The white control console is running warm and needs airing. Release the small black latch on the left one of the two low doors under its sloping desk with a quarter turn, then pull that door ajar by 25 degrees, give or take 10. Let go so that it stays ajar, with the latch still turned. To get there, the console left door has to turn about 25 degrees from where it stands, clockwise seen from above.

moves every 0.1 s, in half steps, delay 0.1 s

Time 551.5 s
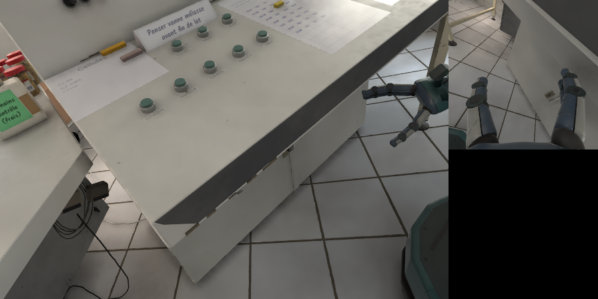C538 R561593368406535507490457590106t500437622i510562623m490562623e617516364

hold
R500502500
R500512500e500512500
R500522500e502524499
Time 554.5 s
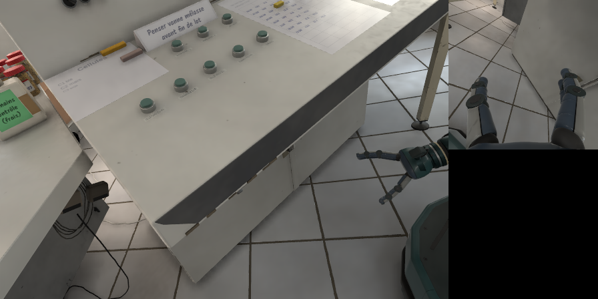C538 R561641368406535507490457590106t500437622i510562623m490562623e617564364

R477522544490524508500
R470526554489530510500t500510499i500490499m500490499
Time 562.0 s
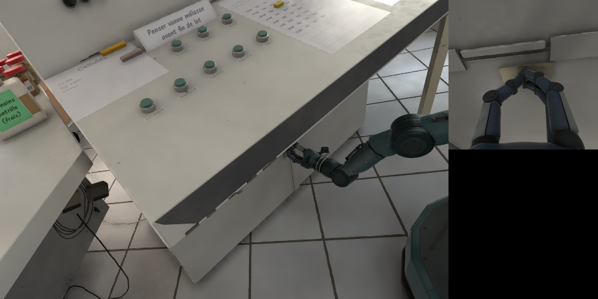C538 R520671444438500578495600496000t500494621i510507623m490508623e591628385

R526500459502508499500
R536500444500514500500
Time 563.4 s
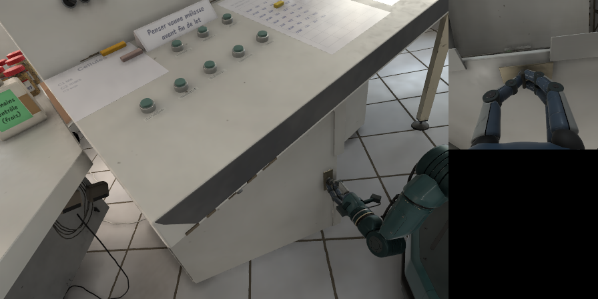C538 R544671394473500596494600498000t500494622i510507623m490508623e589622348

R502500482
hold
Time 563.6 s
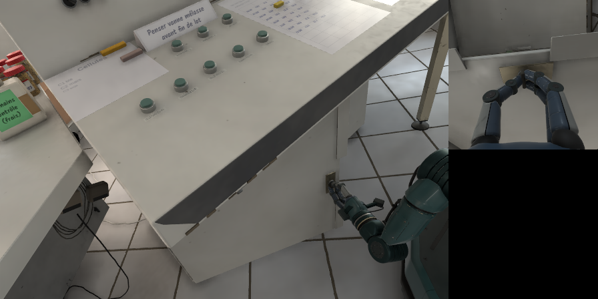C538 R545671390476500597494600499000t500494622i510507623m490508623e589623346

hold
hold
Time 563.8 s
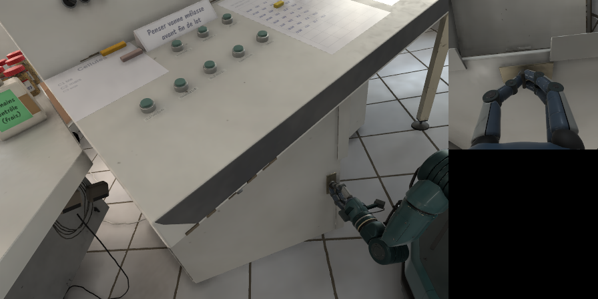C538 R545671389476500597494600499000t500494622i510507623m490508623e589623345

Re491496499
Re475486496
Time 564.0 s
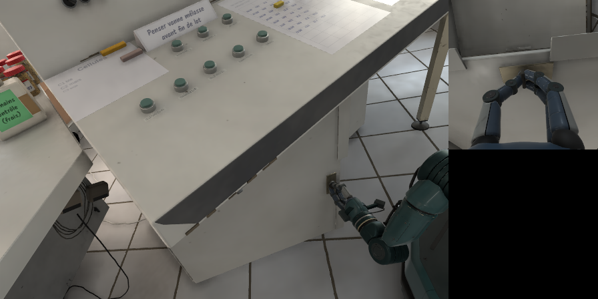C538 R545671389476500597494600499000t500494622i510507623m490508623e589623345

Re461480492
Re456478489
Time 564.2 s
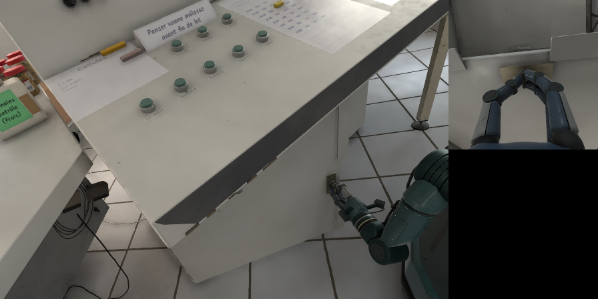C538 R545671389476500597494600499000t500494622i510507623m490508623e586622345

Re458478489
Re458482487
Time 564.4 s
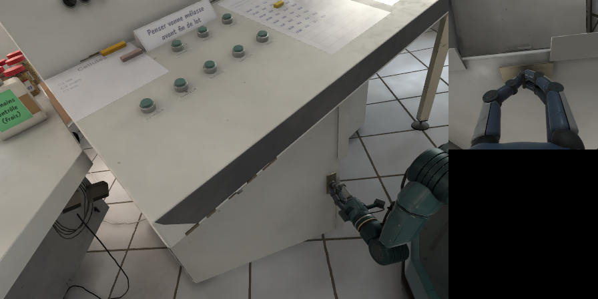C538 R545671389476500597494600499000t500494622i510507623m490508623e582619344

Rt500519489i500485492m500484492
R499500496t500503499i500497499m500497499e482494491
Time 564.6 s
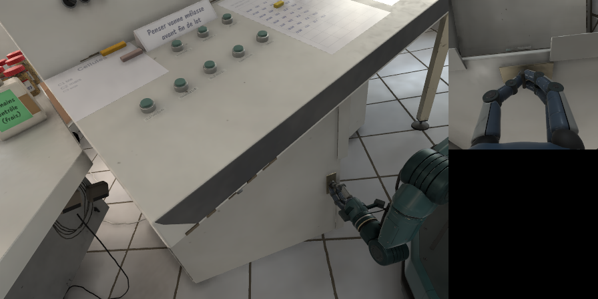C538 R545671389476499597494600499000t500494622i510507623m490508623e577617343

Rt500499500i500501500m500501500e492496494
R501498496t500498500i500503500m500503500
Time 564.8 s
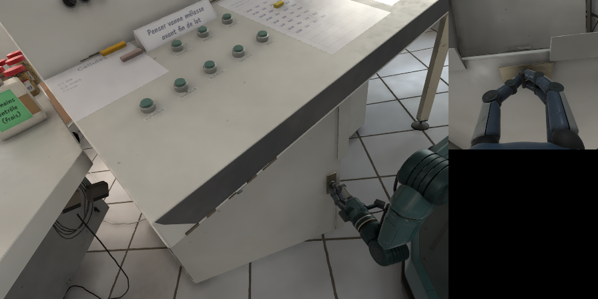C538 R545671389476500597494600499002t500492622i510507623m490508623e576617342

R500498494t500498499i500504500m500504500
R503498491t500495499i500507500m500507500
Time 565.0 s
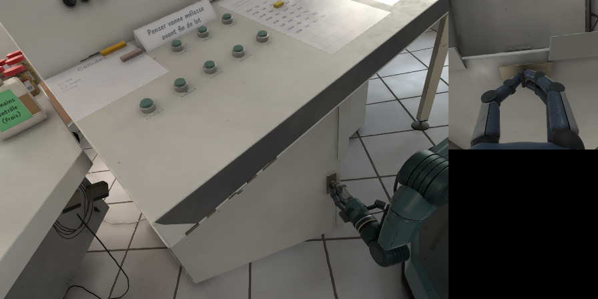C538 R545671388476500597494600499005t500490622i510509623m490510623e576617341

R506498481t500484499i500514500m500514500
R511498463t500477500i500521500m500521500
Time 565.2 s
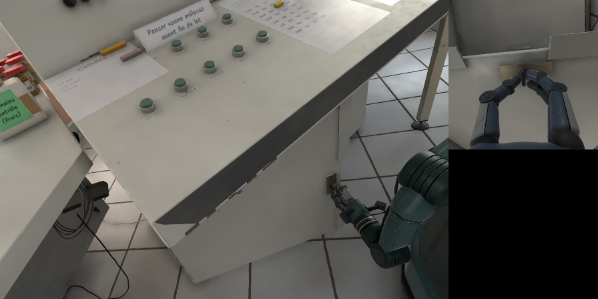C538 R545671387476500597495600499011t500488622i510512623m490513623e576617341

R513498449t500474500i500526500m500525500
R515498444
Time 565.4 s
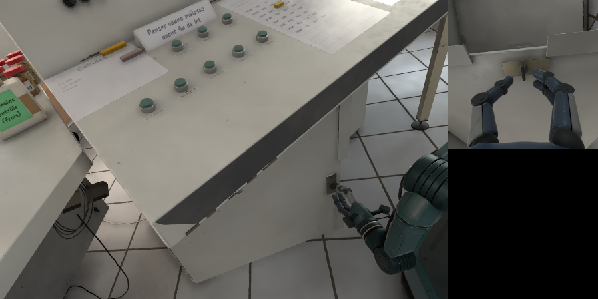C538 R546671382475500597495600499037t500473622i510524623m490525623e576617338

R515500451t500489500
R511500465
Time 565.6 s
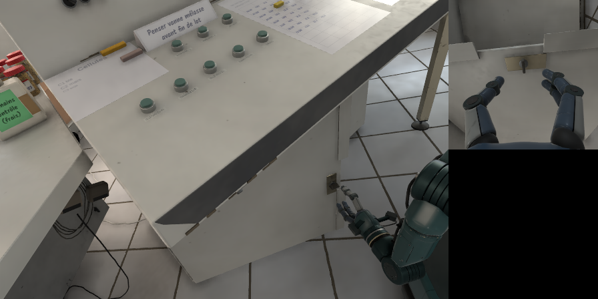C538 R548671376475500597495600499061t500462622i510537623m490537623e578617333

R507498477
hold
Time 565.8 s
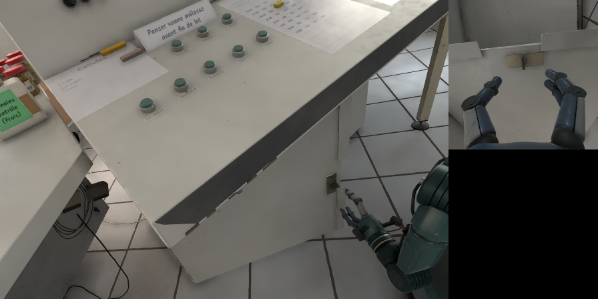C538 R549671373475500597495600499066t500459622i510540623m490540623e579617330

hold
R500500500
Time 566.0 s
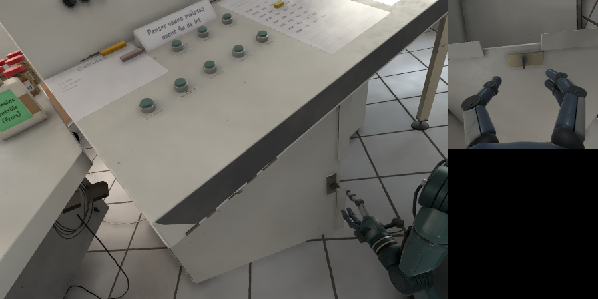C538 R549671372476500597495600499067t500459622i510540623m490540623e579617330

hold
hold
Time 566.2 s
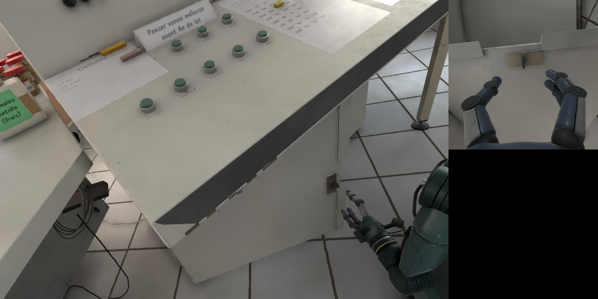C538 R549671372476500597495600499067t500459622i510540623m490540623e579617330

hold
hold
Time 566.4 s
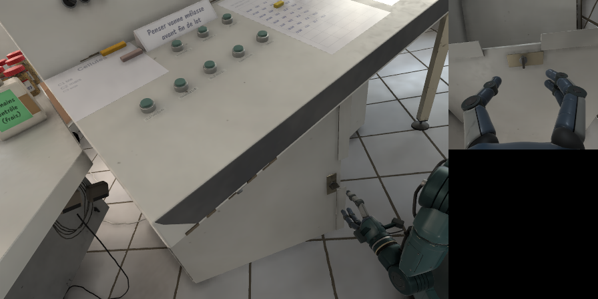C538 R549671372476499597495600499067t500459622i510540623m490540623e579617330

hold
hold
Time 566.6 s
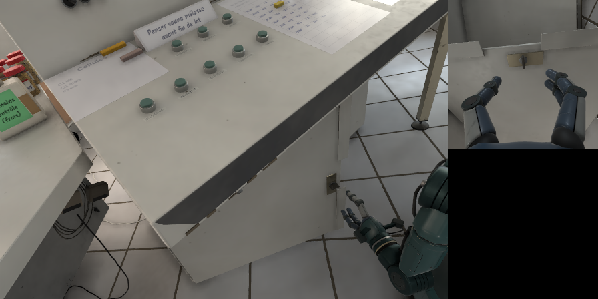C538 R549671372476499597495600499067t500459622i510540623m490540623e579617330

done
